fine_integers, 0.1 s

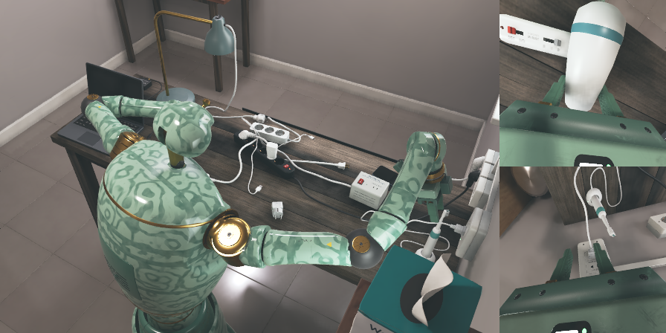R 547 -545 1111, 11 -36 -93, 96 28 1, 40. L 330 339 852, -14 -9 -99, -52 85 0, 58. Base. Camera -332 -769 2029, 49 53 -70, 72 -69 -2
54707,-54545,111055,16890,22512,-3190,3983,33014,33854,85212,8136,-28707,672,5770,0,0,0

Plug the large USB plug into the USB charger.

54704,-54587,111050,16891,22511,-3193,3983,32969,36647,85301,7600,-28788,647,4780,5,-13,-3
